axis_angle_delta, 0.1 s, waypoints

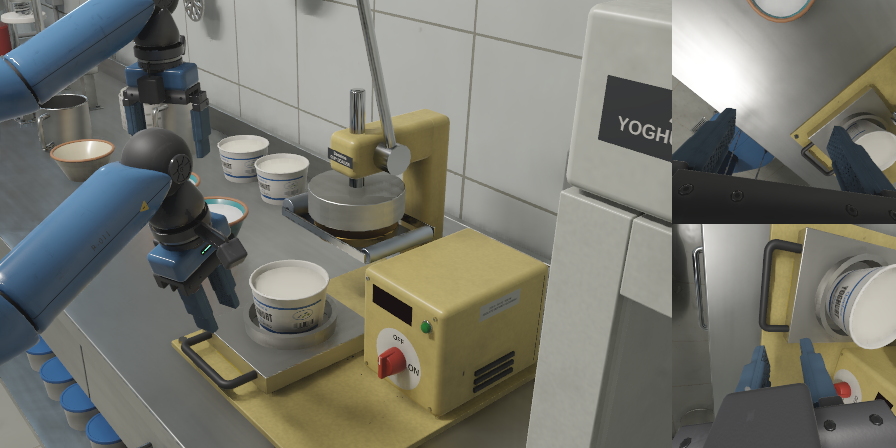R 584 -67 134, 28 5 -96, 91 32 28, 34. L 679 216 248, 3 0 -100, 58 -82 2, 94. Camera 193 -811 652, 55 71 -44, 79 -62 0

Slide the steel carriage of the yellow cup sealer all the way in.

right position: -1.3 4.0 -6.9; rotation: 0.34 -0.07 -0.94 16.1
left position: 0.0 0.0 0.0
